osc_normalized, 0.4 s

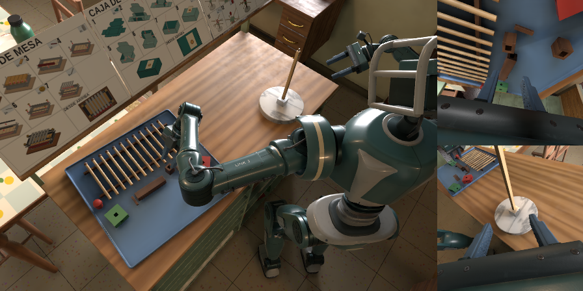R 484 -41 1049, 2 82 -57, 100 -3 0, 67. L 190 615 931, -33 40 -86, -77 -64 0, 40. Base. Camera -382 544 1916, 53 -10 -84, -11 -99 4

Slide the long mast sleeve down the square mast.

[0.000, 0.000, 0.000, 0.000, 0.000, 0.000, -0.21, -0.280, 0.341, -0.176, 0.151, 0.115, -0.152, 0.28, 0.000, 0.000, 0.000]
